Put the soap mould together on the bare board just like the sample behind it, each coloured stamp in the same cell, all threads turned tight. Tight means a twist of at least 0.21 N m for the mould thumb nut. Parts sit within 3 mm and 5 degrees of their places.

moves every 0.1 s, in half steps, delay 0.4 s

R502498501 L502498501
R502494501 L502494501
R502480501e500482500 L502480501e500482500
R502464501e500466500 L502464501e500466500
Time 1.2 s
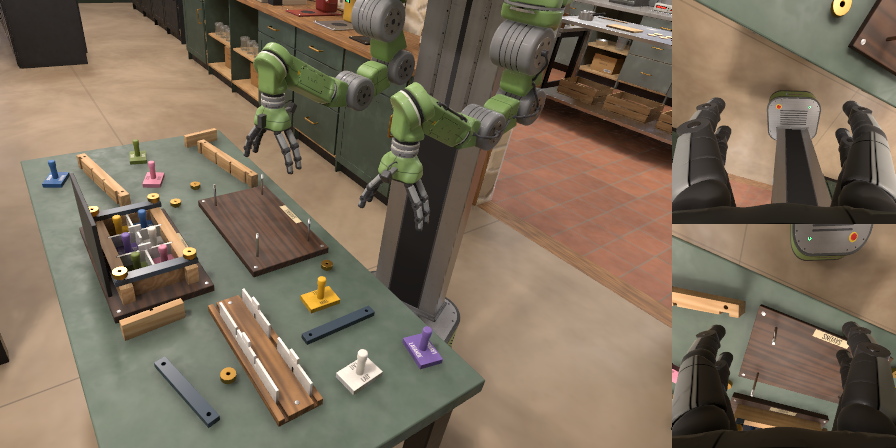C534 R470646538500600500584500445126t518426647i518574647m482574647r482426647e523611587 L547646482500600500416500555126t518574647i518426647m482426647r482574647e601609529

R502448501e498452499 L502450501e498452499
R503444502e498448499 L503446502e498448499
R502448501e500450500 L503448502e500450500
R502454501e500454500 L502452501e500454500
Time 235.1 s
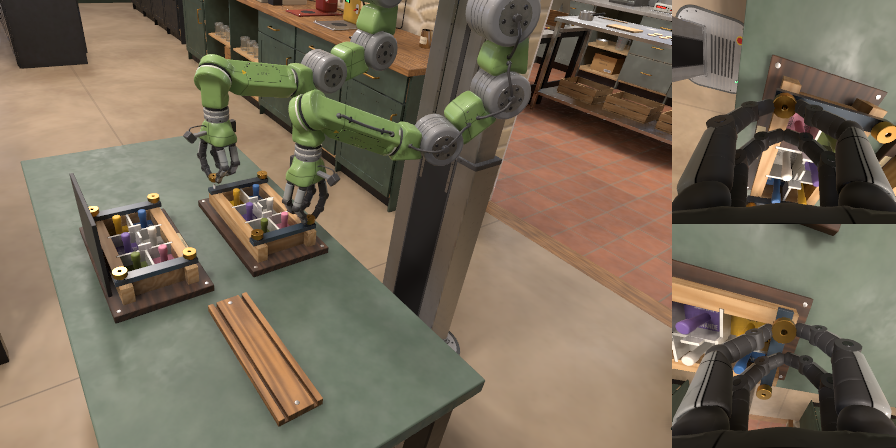C534 R438651521500600500424500565018t518483646i518518646m482505643r482494642e502592566 L495655488500600499426499433018t518517646i518483646m482495641r482505641e570608503

L522500493500624500500
L518500491500624500500t500481492i499526488m500512494
L518498488498620499500
L513500487498604499500
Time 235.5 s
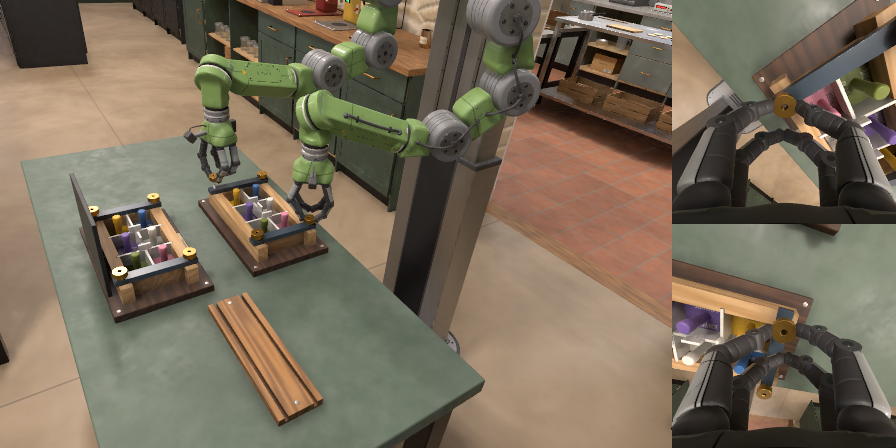C534 R439651521500600500424500565018t518483646i518518646m482505643r482494642e502592566 L499655489500600500401500513018t518518646i518483646m482495642r482505641e574606504

L510500490500580500500
L506498495500546500500t500483492i499525488r500489494
Li499525488m500511494
Lr500489495
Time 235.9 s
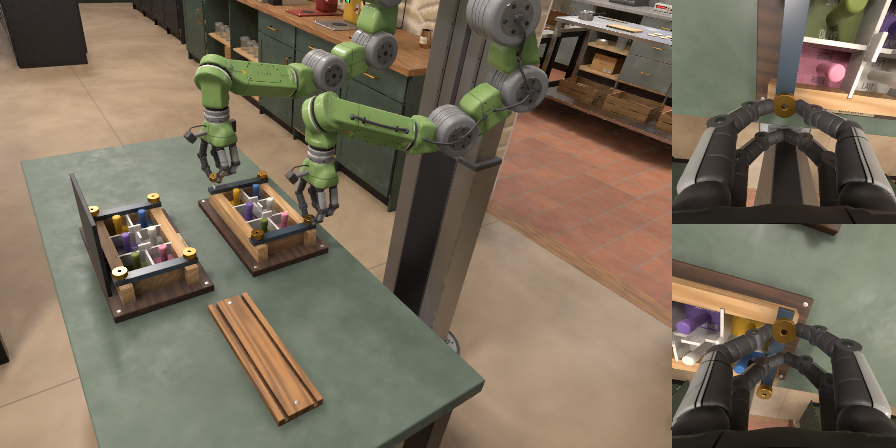C534 R439651521500600500424500565018t518483646i518518646m482505643r482494642e502592566 L502655487500600500445500584018t519517646i518483646m482495642r482506642e577602504

Lt499482492i499526488r500489494
Lt499485494i499521491m500510495r500491495
R503502499 Lt500494498i500509497m500504498r500496498
R503506499497500501500 Lt500501500i500499500m500499500r500501500
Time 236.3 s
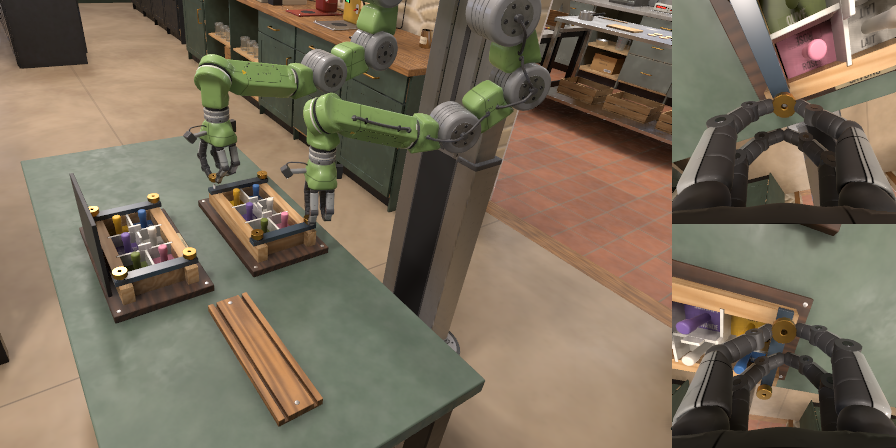C534 R439651521500600500424500565018t518483646i518518646m482505643r482494642e502592566 L503656485500600500481500598018t519517646i518483646m482495642r482506642e578601504

R503514499
R503518502 Lt500502500i500499500m500498500r500501500
R502516501 Lt500502500i500499500m500498500r500502500
R502512501 L502500501500498500500t500505500i500496500m500493501r500507501
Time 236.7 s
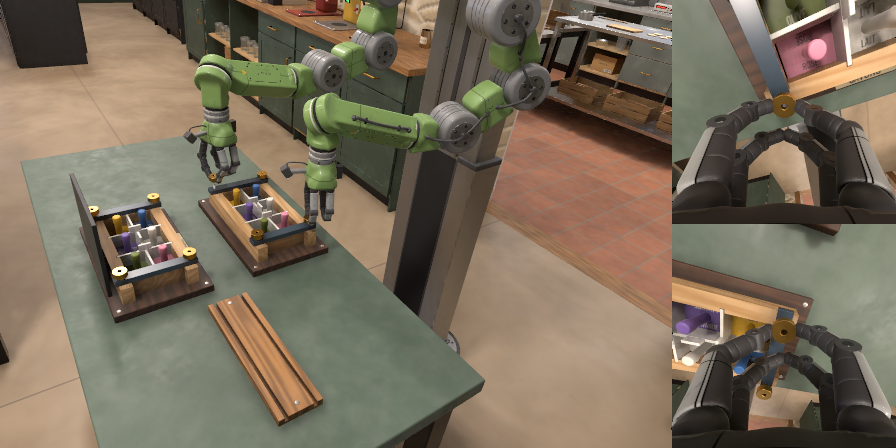C534 R439651521500600500424500565018t518483646i518518646m482505643r482494642e502593566 L503655485500600500481500598019t519517646i518482646m482495642r482506642e577601504

R503506499 L496496502500478500500t500507500i500493500m500487503r500513503
L489492502500454500500t500505501i500494500m500486504r500514504
L484490502500424500500t500502500m500488503r500512503
Re498502499 L484492499500400500500i500499500e481490496
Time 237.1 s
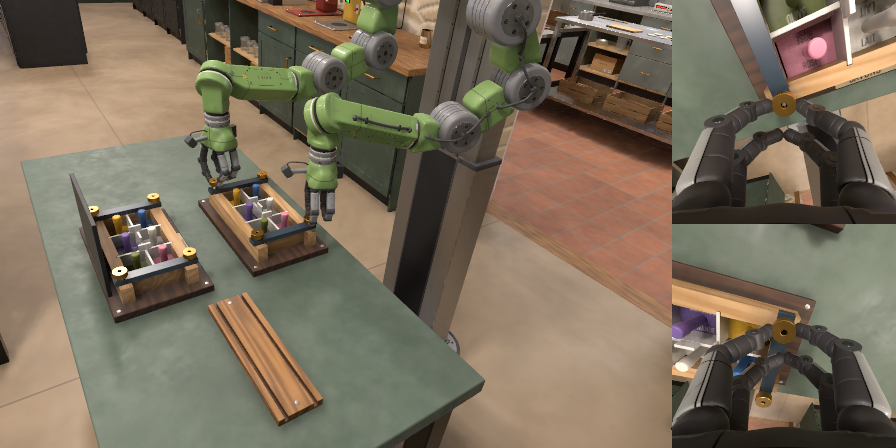C534 R439654521500600499424500565018t518483646i518518646m482505643r482494642e502594566 L503655485500600500480500598024t519520646i518480647m482492642r482508642e578601504

L486492495500386500500m500496501r500504501
L492496494499384502500m500497501
L498500496499382502500
L501498498500384500500t500501500r500501500
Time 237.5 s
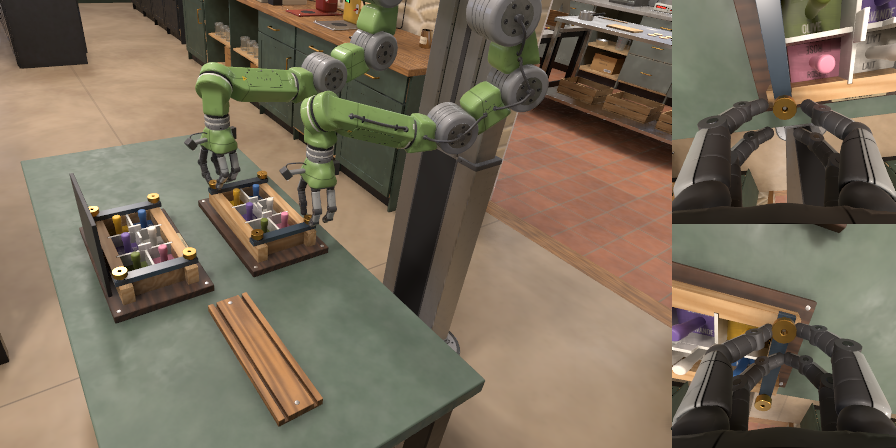C534 R439655520500600499424500565018t518483646i518518646m482505643r482494642e502594566 L501655485500600500453500588036t519526647i518474647m482479646r482521646e575601504

L503498499500384500500
L503498499500384500500
L502500501500384500500
L502498501500382500500
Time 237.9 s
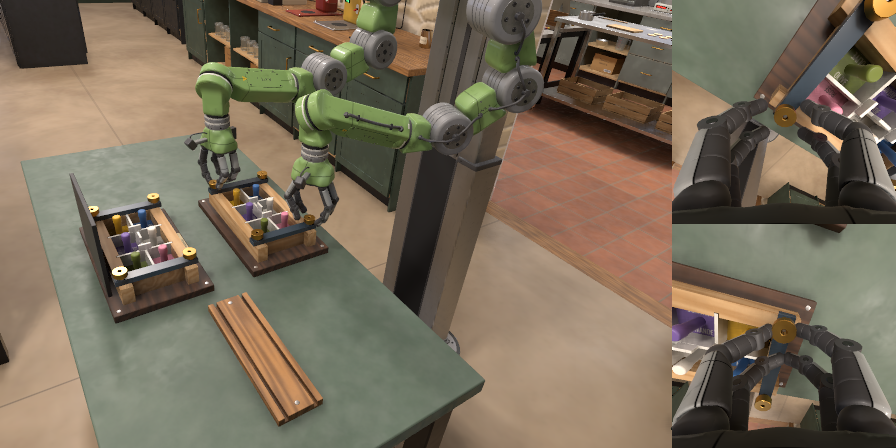C534 R439655520500600499424500565018t518483646i518518646m482505643r482494642e502595566 L499654484500600500403500526035t519525646i518474647m482475647r482525647e573602503

L502498501500382500500
L502498501500384500500
L502500501500384500500
L503500499500384500500
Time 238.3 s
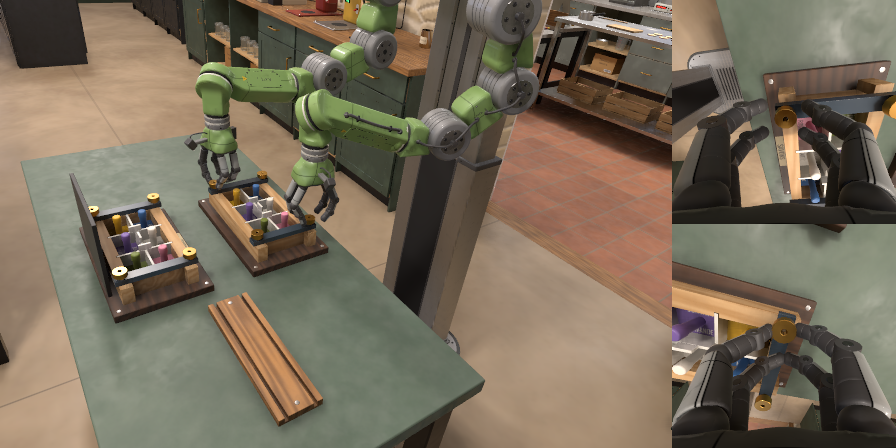C534 R439655520500600499424500565018t518483646i518518646m482505643r482494642e502595566 L499654484500600500415500447036t519526646i518474647m482474647r482526647e572605503

L503498499500384500500
L503498499500384500500
L502498501499384502500
L502500501500384500500
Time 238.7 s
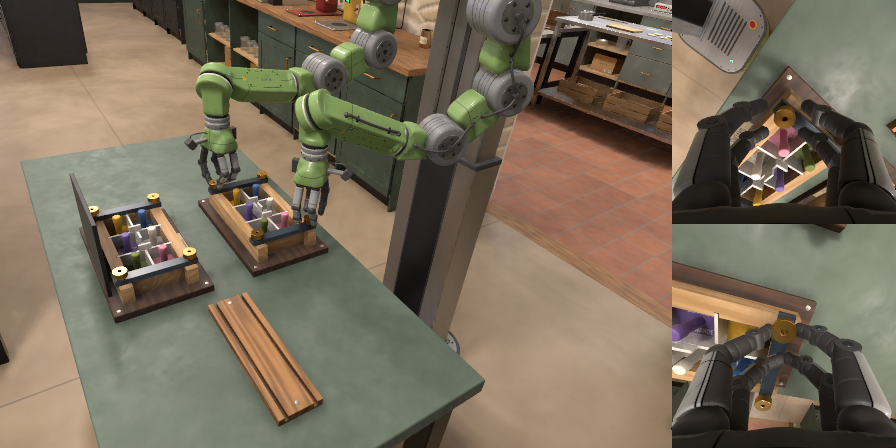C534 R439655520500600499424500565018t518483646i518518646m482505643r482494642e502595566 L499654484500600500481500402036t519526646i518474647m482474647r482526647e571608503

L501500496500384500500
L501498488502384501500
L506498485500384500500
L511498483500384500500
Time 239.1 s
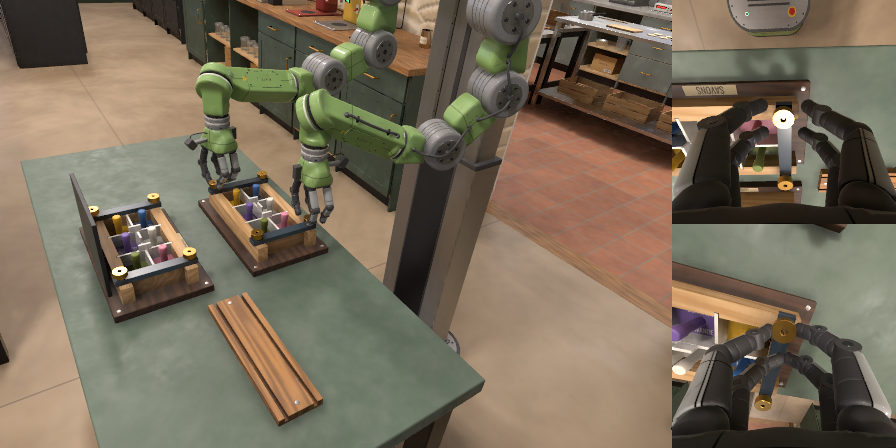C534 R439655520500600499424500565018t518483646i518518646m482505643r482494642e502595566 L499654484500600500559500419036t519526646i518474647m482474647r482526647e571612503

L515502488500384500500
L519504494499386502500
L516506501500404500500
L511508505500428500500t500499500i500503500m500503500r500498500
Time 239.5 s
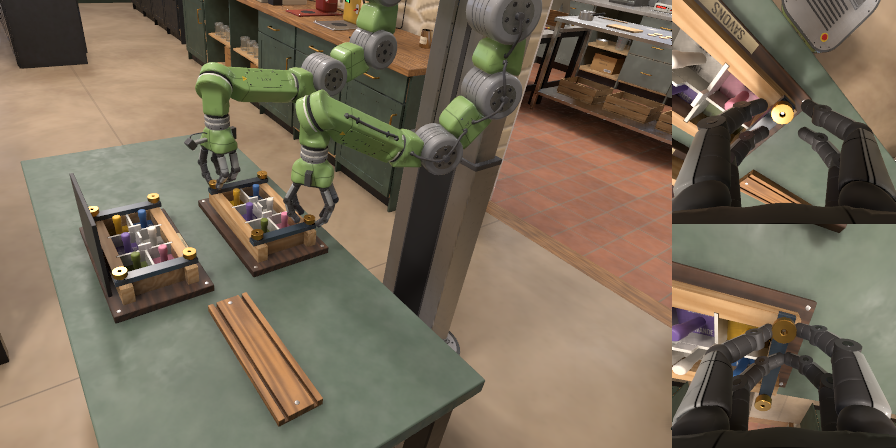C534 R439655520500600499424500565018t518483646i518518646m482505643r482494642e502595566 L499654482500600500599500489036t519526646i518474647m482474647r482526647e570614502

L507506504500458500500t500493500i500508500m500508500r500492500
Lt500489500i500512500m500512500r500488500
Lt500489500i500505500m500505500
L502498501500500500500t500496500i500501500m500506500r500495500
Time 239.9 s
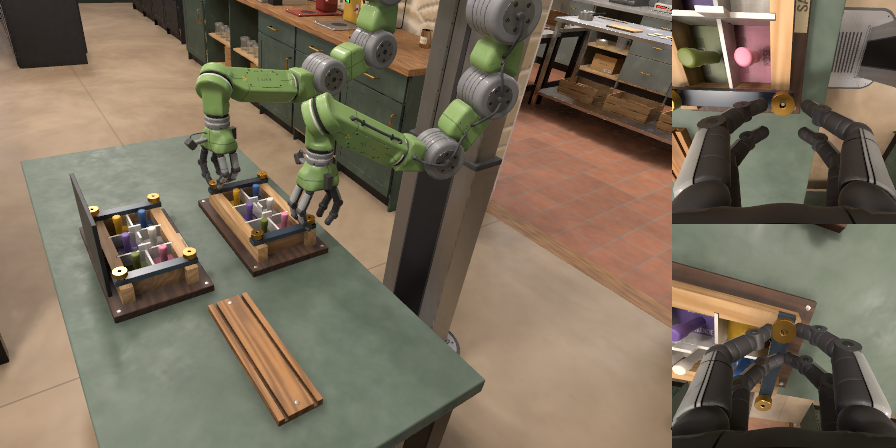C534 R439655520500600499424500565018t518483646i518518646m482505643r482494642e502595566 L501655481500600500579500561036t519526646i518474647m482474647r482526647e571617502

Lt500497499i500508497m500506498r500496498
L503500499500502500500t500488495i500522491m500519492r500484493
L501500498500522500500t500481490i500532484m500527485r500474486
L498498496500548500500t500482491i500529486m500521488r500479489
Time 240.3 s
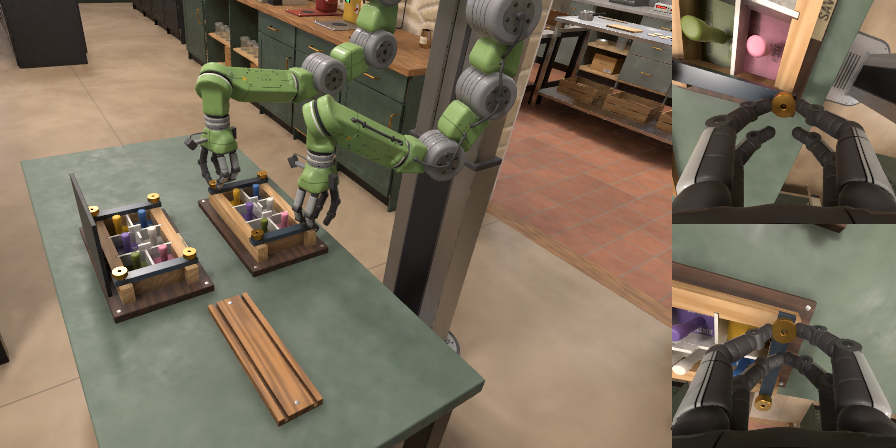C534 R439655520500600499424500565018t518483646i518518646m482505643r482494642e502595566 L502655481500600500566500575021t519518647i518481647m482483647r482516647e572618502

L492498494500580500500t499482493i500528488m500514493r500485493
L489498495500604500500t499484493i500527488m500513494r500486493
L485498497500616500500i500527489r500487494
L484498502500618500500t500485493i500526489m500512494
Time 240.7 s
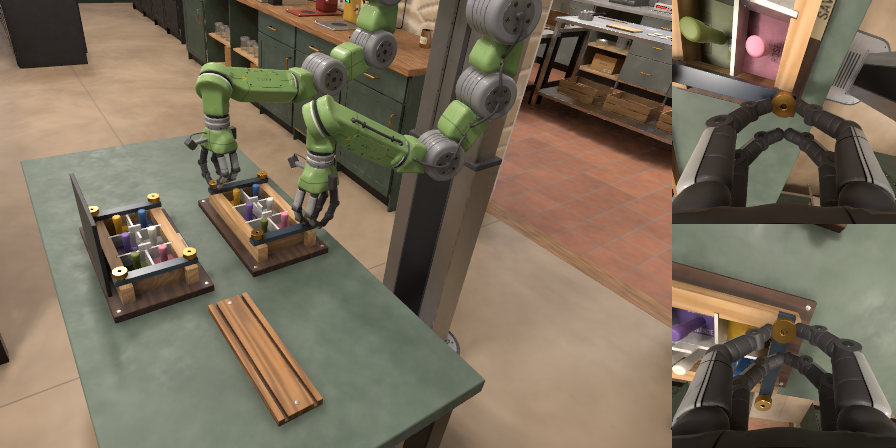C534 R439655520500600499424500565018t518483646i518518646m482505643r482494642e502595566 L502656481500600500570500572019t519517646i518482646m482495642r482506643e572618502

L485498504500618500500t500485494i500525490m500512495r500489495
L486498510502618501500t500486494m500511495
L487498513500618500500i500524490m500510495r500490495
L490498515500620500500t500486495i500523491m500510496
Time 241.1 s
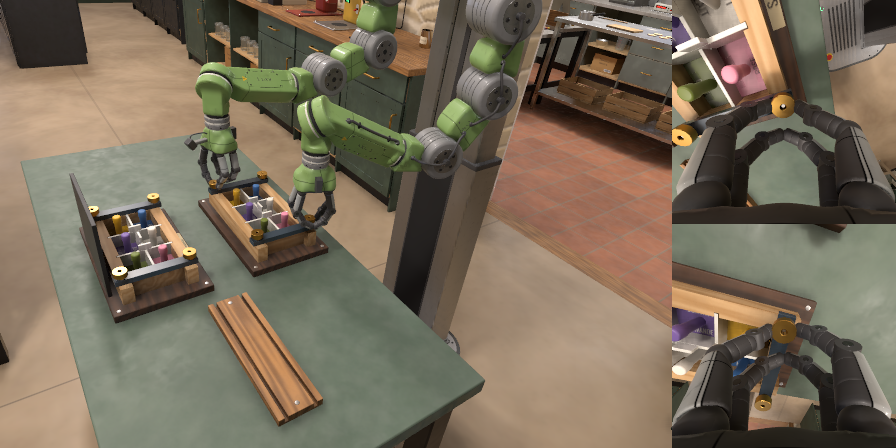C534 R439655520500600499424500565018t518483646i518518646m482505643r482494642e502595566 L499656480500600500599500513018t518516646i518482647m482495642r482506642e570616501

L495498518500620500500i500522491m500509496r500491496
L498498521500620500500t500487495
L501498520500618500500i500520492m500508496r500492496
L505498521500618500500t501488495i499519493m500506497r500493497
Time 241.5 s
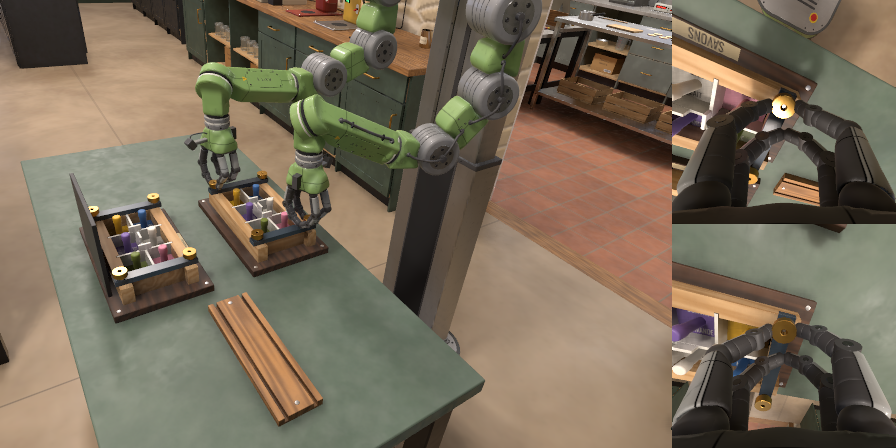C534 R439655520500600499424500565018t518483646i518518646m482505643r482494642e502595566 L495656481500600500577500436018t518517646i518482647m482495643r482506643e567613501

L509500518500618500500i499517493r500494497
L512500518500618500500i499517494m500505498r500495498
L516498516500618500500t500488496i499516494
L520498513500618500500i499516494
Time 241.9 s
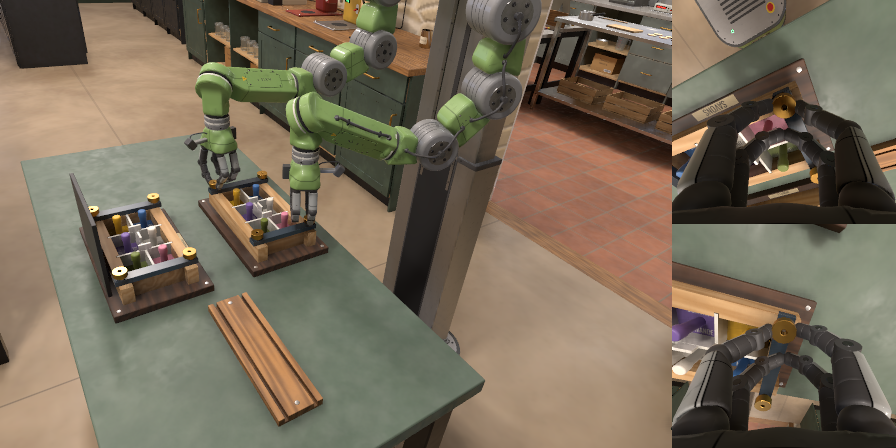C534 R439655520500600499424500565018t518483646i518518646m482505643r482494642e502595566 L494656484500600499503499400019t518517647i518483647m482495643r482506643e567611502

L522500510500618500500i499516494
L523500506500618500500i499515495m500505498
L523498501498618499500
L523498499498618499500t500489495i499514495m500504498r500496498
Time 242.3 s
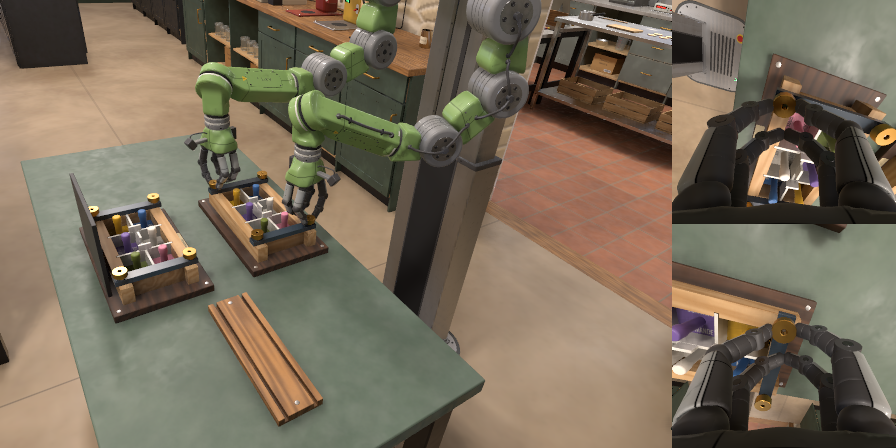C534 R439655520500600499424500565018t518483646i518518646m482505643r482494642e502595566 L495656488500600500428499430019t519518647i518483647m482494643r482507643e569609503

L521500495498618499500i499513495m500503498
L518500491500616500500t499489496i499513495m500503499r500497499
L516498491500600500500t499489496i499514495m500504498r500496498
L511498491500578500500t499487495i499517493m500507497r500493497
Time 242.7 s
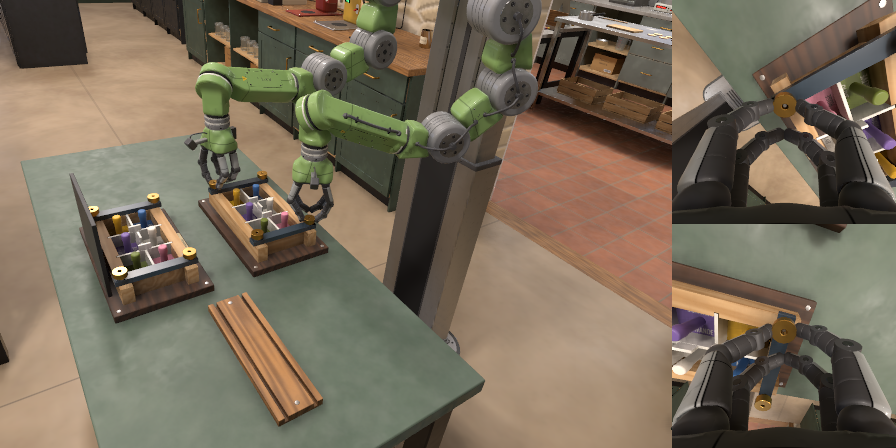C534 R439655520500600499424500565018t518483646i518518646m482505643r482494642e502595566 L499656489500600500400500506019t519518647i518483647m482494643r482507643e574607504

L507498493500558500500
L506498495500546500500
L505498496500536500500
L505498496500528500500
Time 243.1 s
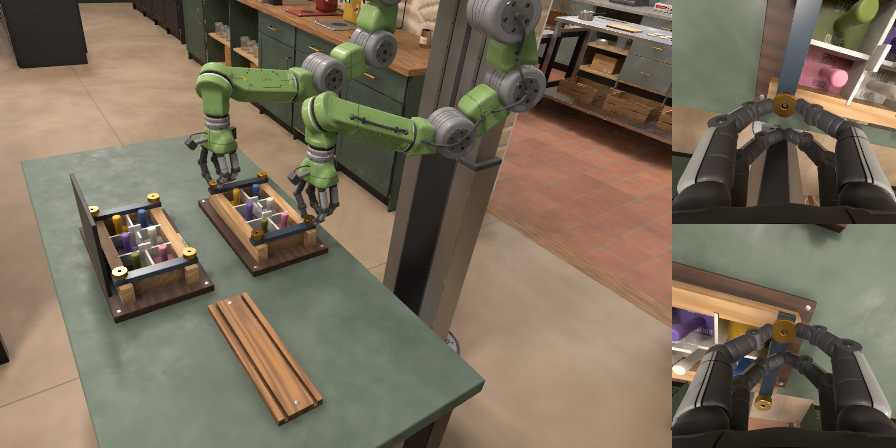C534 R439655520500600499424500565018t518483646i518518646m482505643r482494642e502595566 L502656487500600500434500575019t519518647i518483647m482494643r482507643e577604504

L504498498500522500500
L503498499500516500500
L503498499
L503498499499504502500
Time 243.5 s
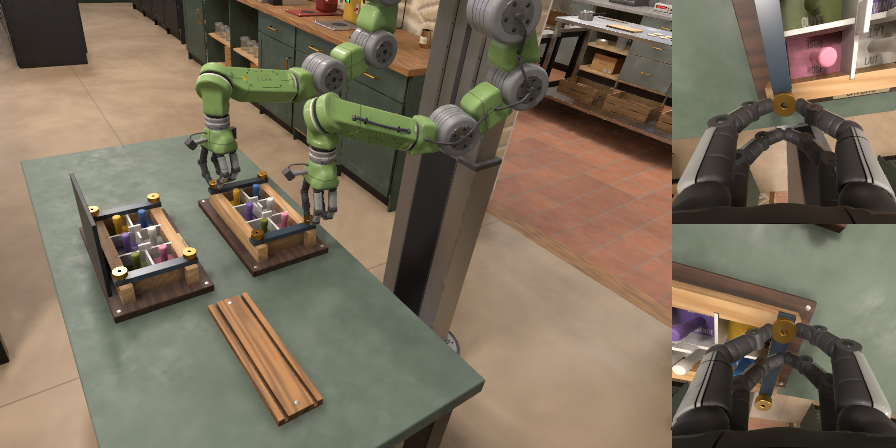C534 R439655520500600499424500565018t518483646i518518646m482505643r482494642e502595566 L503656486500600500464500593019t520518647i518483647m482494643r482506643e577602504

hold
hold
L502498501500502500500t499489496i500514495m500505498r500495498
Lt500496498i500506498m500502499r500498499
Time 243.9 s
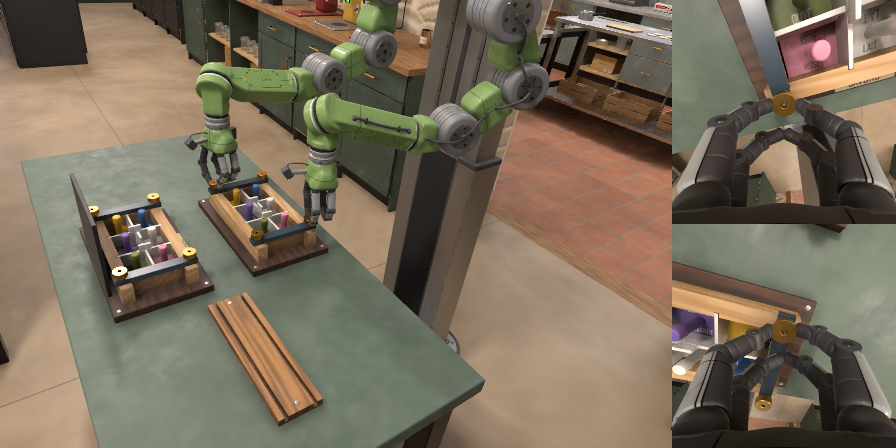C534 R439655520500600499424500565018t518483646i518518646m482505643r482494642e502595566 L503656486500600500474500597020t520518647i518482647m482494643r482506643e577602504

Lt500501500i500499500m500499500r500501500
Li500499500r500501500
Lt500502500i500499500m500498500r500502500
L503500499t500502500i500498500m500498500r500502500
Lt500505500i500496500m500493501r500507501
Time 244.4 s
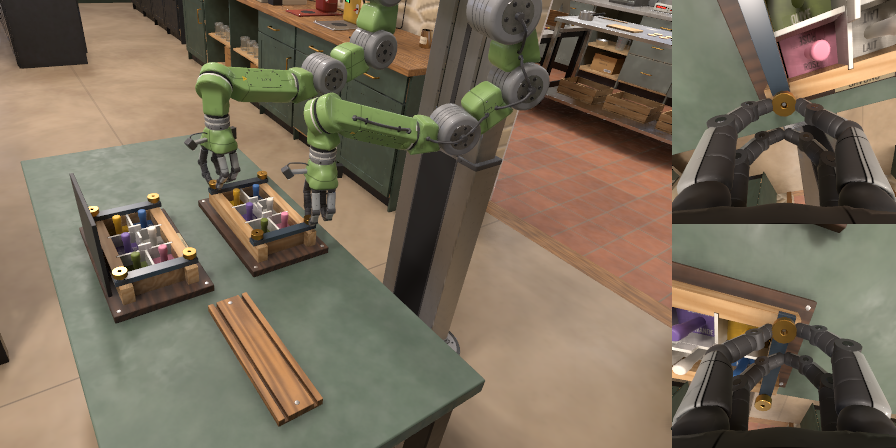C534 R439655520500600499424500565018t518483646i518518646m482505643r482494642e502595566 L503656486500600500474500597021t520518647i518482647m482494643r482507643e578602504

Lt499506500i500494499m500487502r500512502
Lt499504499i500496499m500486502r500513502
Lt499501500i500498499m500489502r500510502
Lt499499500
Lm500497501r500503501
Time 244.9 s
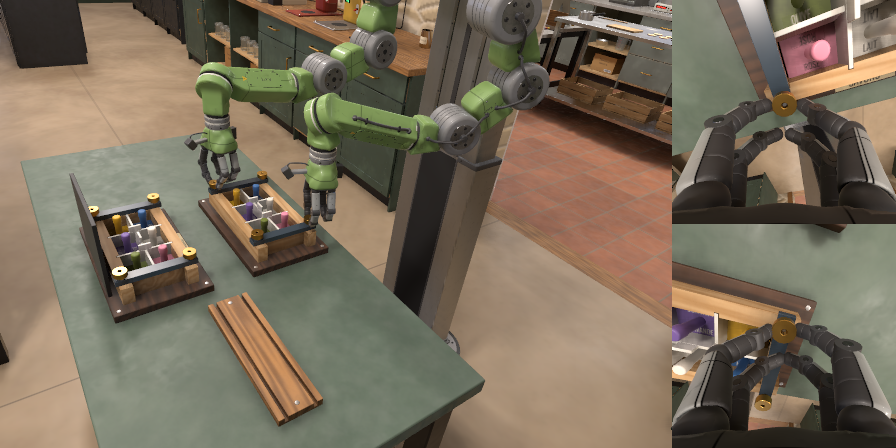C534 R439655520500600499424500565018t518483646i518518646m482505643r482494642e502595566 L503656485500600500475500597027t520522647i518479647m482491643r482510644e578602504

hold
hold
R506498499500526500500 L502488501r500501500
R509498494500556500500 L502476501t500503500i500498500m500496500r500504500
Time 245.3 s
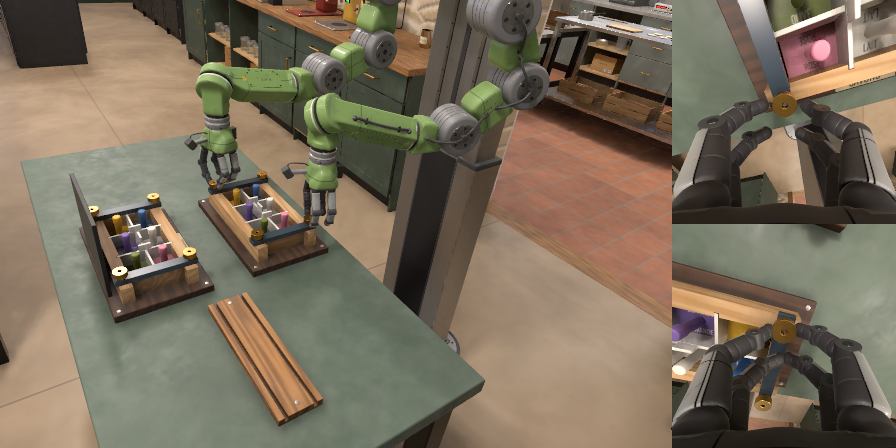C534 R439655520500600499424500565018t518483646i518518646m482505643r482494642e502595566 L503656485500600500475500597034t519525647i518475646m482477646r482523646e578602504

R510500490500588500500 L504466498t500508500i500492500m500491500r500509500
R508498484500608500500 L507460493500496500500t500514500i500487500m500486500r500514500
R507498483500620500500 L514456473500490500500t500515500i500484500m500484500r500516500
R502500482498622499500 L521454451500482500500t500511500
R498500482498624499500 L535456424501472498500
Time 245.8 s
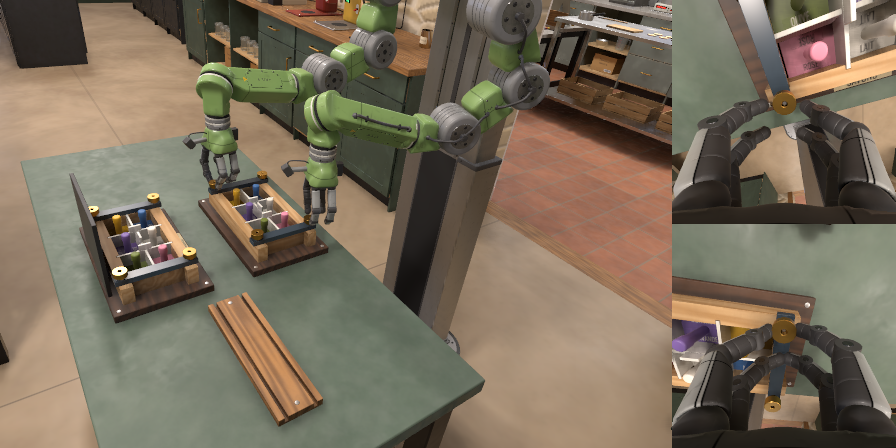C534 R439655520500600499437500578018t518483646i518518646m482505643r482494642e502595566 L503653485500600500475500597034t518525647i518475646m482476646r482524647e577601504

R494498484500624500500 L542458406499464497500
R490498486500624500500 L544464404499464497500
R488500489500622500500 L538470415498468499500
R486498493500622500500 L527478439498476499500
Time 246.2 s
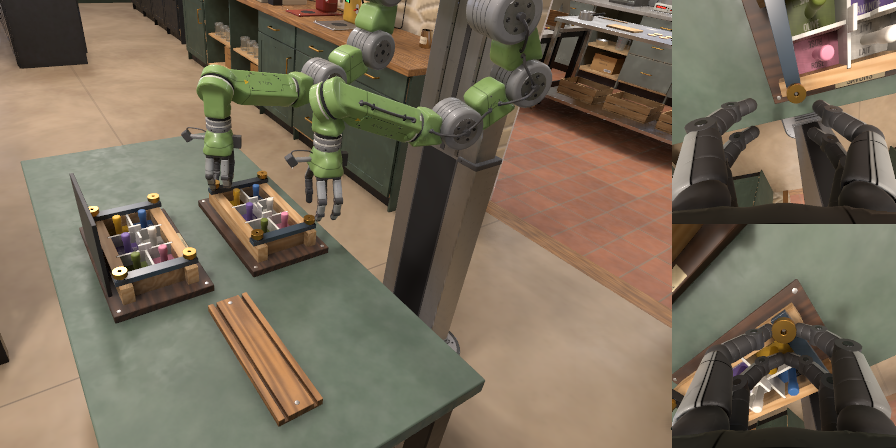C534 R440656516500600500512500599018t518483646i518518646m482505643r482494642e501598564 L505645480499600500469500595065t518541647i518460647m482460647r482540647e578598503

R483498496500622500500 L518486464498484499500
R483498500498624499500 L508494484
R484498506497624501500
R484498509499624502500
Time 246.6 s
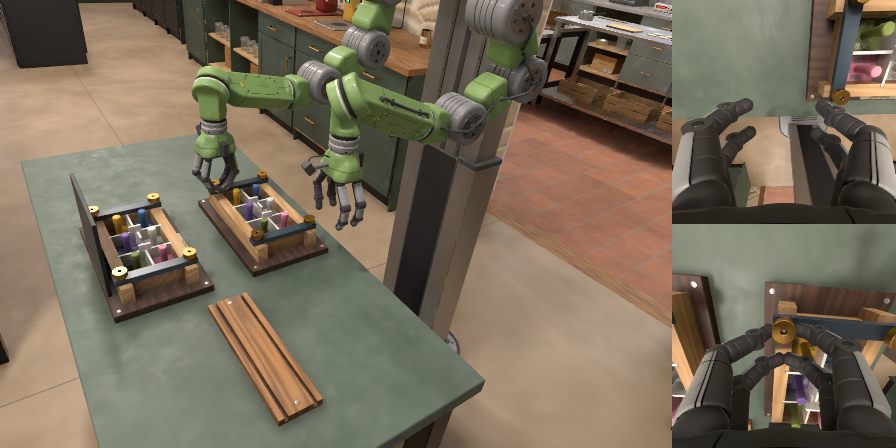C534 R438656513500600500583500555018t518483646i518518646m482505643r482494642e499599561 L513638462500600500447499585069t518543647i518457646m482458646r482542647e577594500

R488498511500622500500
R490500515500622500500 L502498501
R493500517500624500500
R496498519500624500500
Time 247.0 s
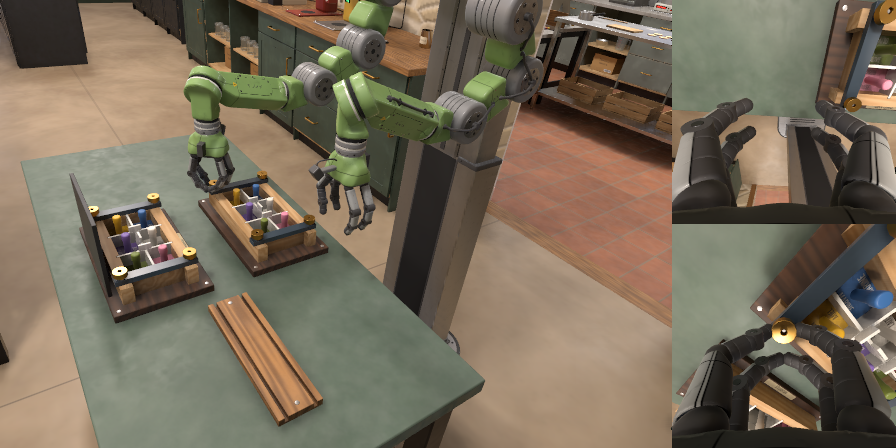C534 R434655513500600499596500472018t518483646i518518646m482505643r482494642e496600560 L515636456500600500441500581069t518543647i518457646m482458646r482542647e577593499

R501500520498624499500
R504500519500622500500
R508498520500622500500
R512498518500622500500
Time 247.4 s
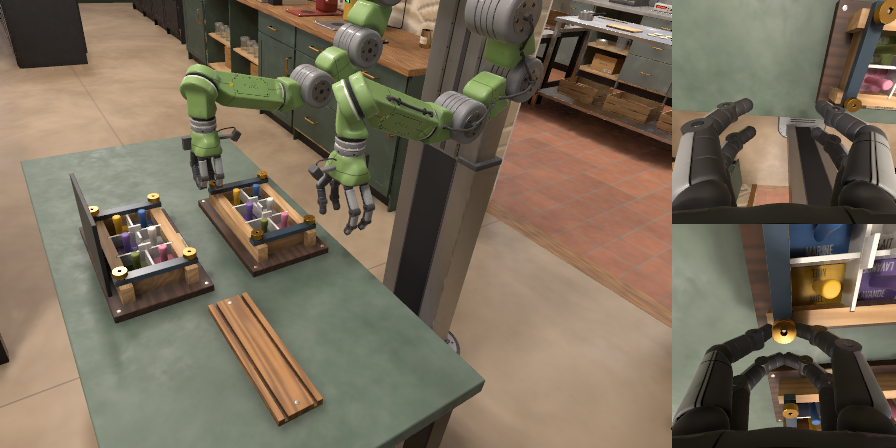C534 R431656515500600500541500409018t518483646i518518646m482505643r482494642e494602560 L515636456500600500441500581069t518543647i518457646m482458646r482542647e577593499

R514500515498620499500
R515498510500602500500
R513498506500576500500
R509498504500542500500
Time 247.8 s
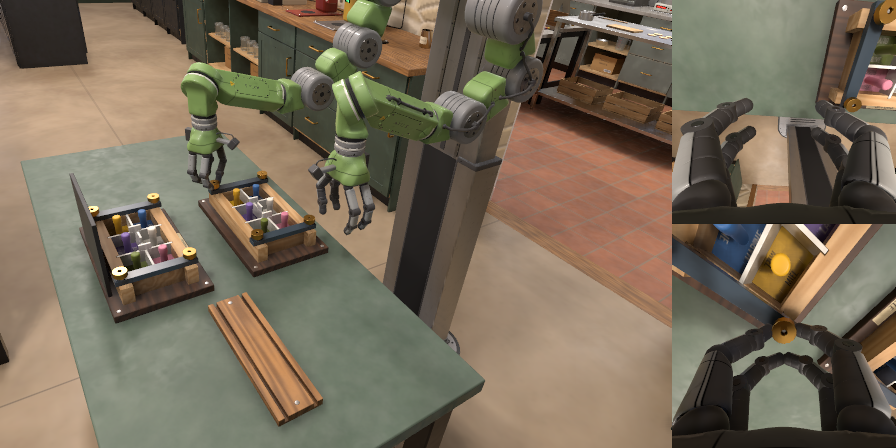C534 R431656519499600500457499410018t518483646i518518646m482505643r482494642e495604562 L515636456500600500441500581069t518543647i518457646m482458646r482542647e577593499

R505498503500516500500
hold
hold
Rt500512495i500482493m500492496r500508496 L503498502
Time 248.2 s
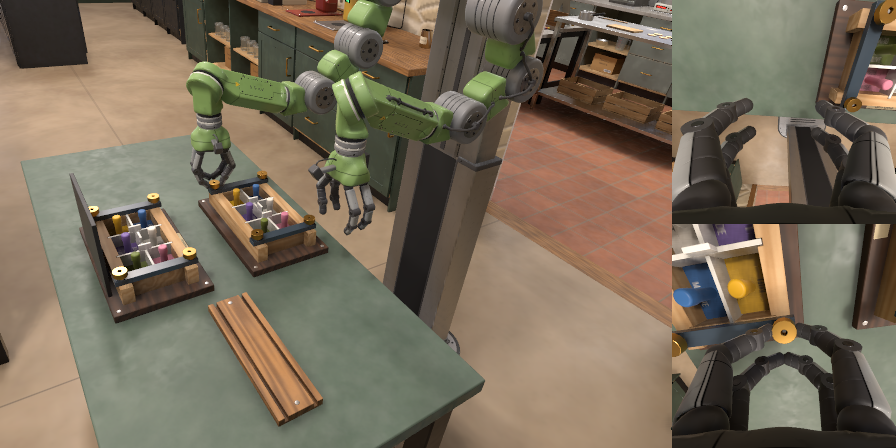C534 R434656521499600500408499460018t518483646i518518646m482505643r482494642e497607564 L515636456500600500441500581069t518543647i518457646m482458646r482542647e577593499

Rt500504499i500494498m500497499r500503499
Rt500499500i500501500m500501500r500499500
R502500501t500499500i500501500m500501500r500499500
R502500501t500498500i500501500m500502500r500498500
R503498499500496500500t500498500i500501500m500502500r500498500
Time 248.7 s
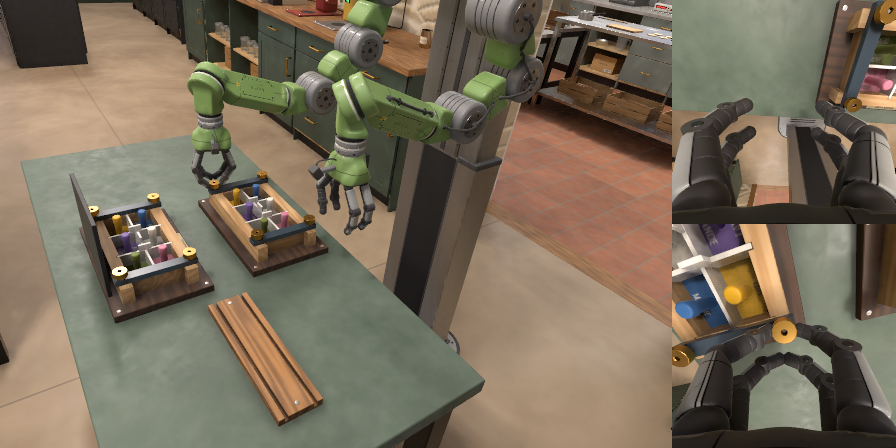C534 R434656521499600500406499466019t518483646i518518646m482505643r482494642e498607564 L515636456500600500441500581069t518543647i518457646m482458646r482542647e577593499

R502494494500474500500t500494500i500505500m500508501r500492501
R502492487500446500500t500493500i500508499m500515502r500487502
R502490482500414500500t500495500i500507500m500515503r500486503
R507490483500392500500i500502500m500512502r500489502
R508492488500380500500r500493502
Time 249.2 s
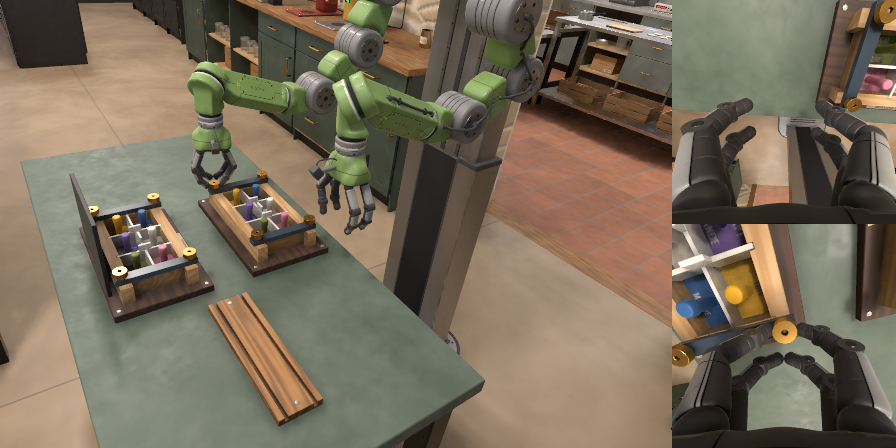C534 R434656521499600500407499464025t518480646i518521647m482508643r482491643e498607564 L515636456500600500441500581069t518543647i518457646m482458646r482542647e577593499

R509496494500378500500m500503501
R507498497500376500500m500502501
R504498501500378500500
R502498501500378500500
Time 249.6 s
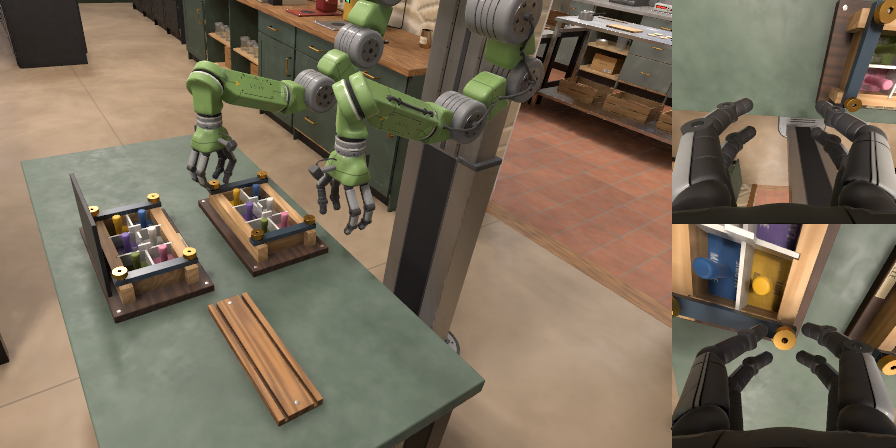C534 R435654518500600500446499416037t518475646i518527647m482523646r482477645e497605563 L515636456500600500441500581069t518543647i518457646m482458646r482542647e577593499

R502500501500378500500
R502498501499378502500
R502498501499378502500
R502498501500378500500
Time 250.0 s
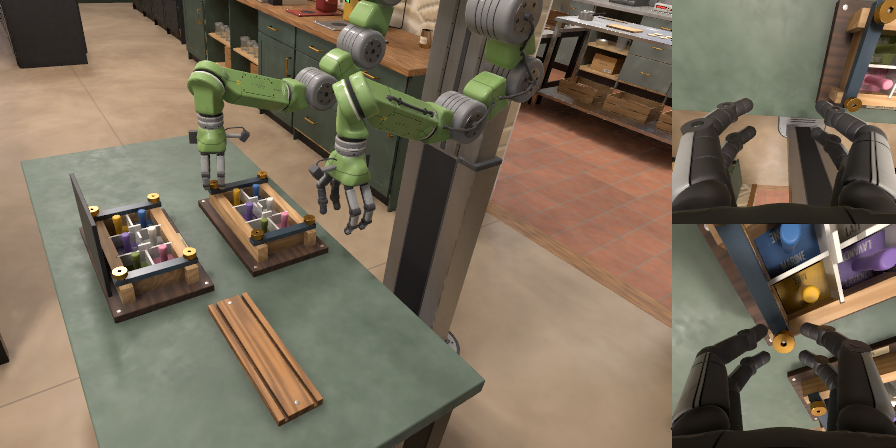C534 R436654517500600500529500404036t518475646i518526647m482526647r482475646e497604562 L515636456500600500441500581069t518543647i518457646m482458646r482542647e577593499

R502496501502376501500
R503498502502376501500
R503498502500378500500
R502498501499378502500
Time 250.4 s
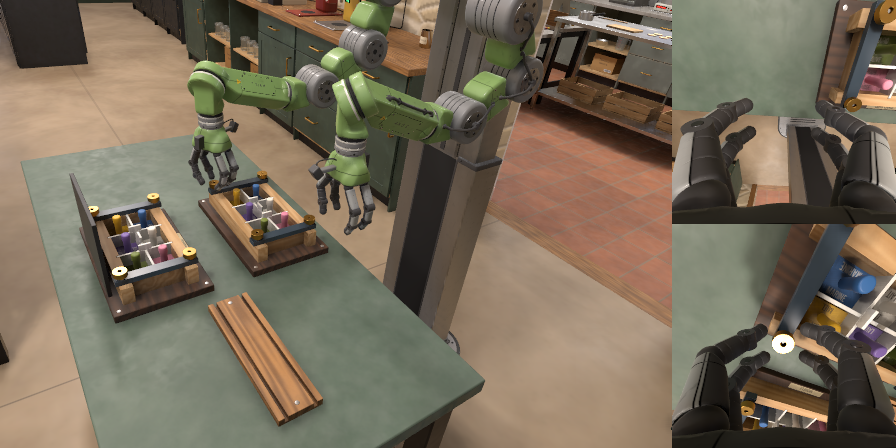C534 R436654517500600499592500460036t518475646i518526647m482526647r482475646e498602563 L515636456500600500441500581069t518543647i518457646m482458646r482542647e577593499

R502498501499378502500
R507500500500378500500
R510498500500378500500
R517498504500376500500
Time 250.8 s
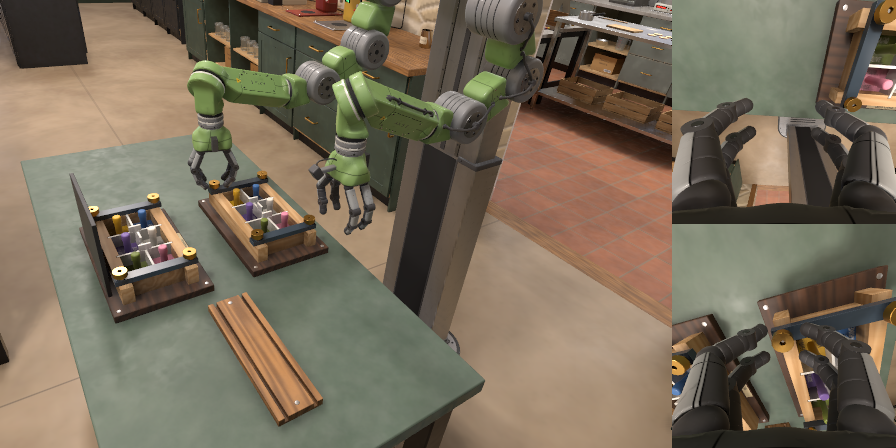C534 R436654517500600500590500544036t518475646i518526647m482526647r482475646e498600562 L515636456500600500441500581069t518543647i518457646m482458646r482542647e577593499

R520498509500378500500
R516502516500378500500
R508504517500380500500
R500506517500400500500
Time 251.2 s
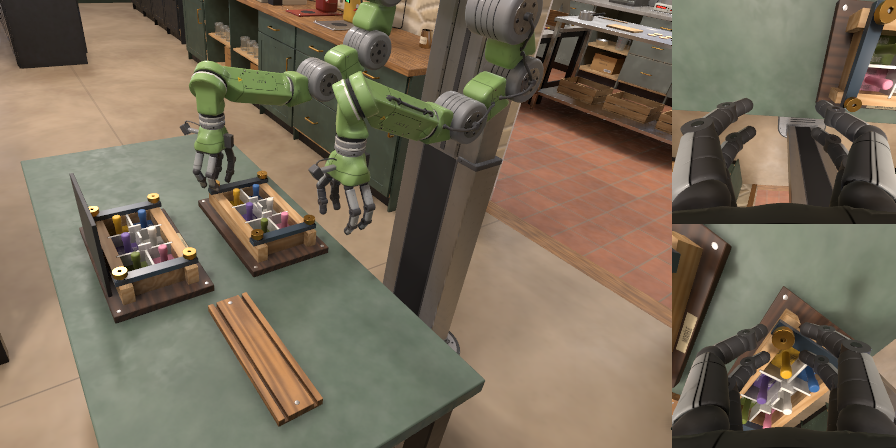C534 R437654517500600500524500597036t518475646i518526647m482526647r482475646e499597563 L515636456500600500441500581069t518543647i518457646m482458646r482542647e577593499

R497506512500424500500t500502500i500497500m500497500r500502500
R498506506500456500500t500508500i500492500m500491500r500508500
Rt500506500i500494500m500494500r500506500
Rt500507498i500489497m500489497r500511497
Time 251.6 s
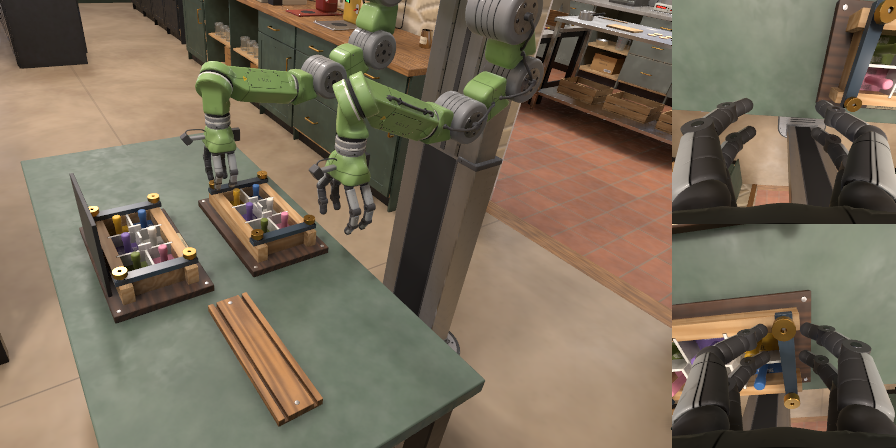C534 R439654519500600500443500582036t518475646i518526647m482526647r482475646e501596565 L515636456500600500441500581069t518543647i518457646m482458646r482542647e577593499

R502498501t500501500i500498500m500498500r500501500
Rt500504500i500500501m500496500r500504500
R502496501500504500500t500498501i500501500m500498501
R504498498500526500500r500503501
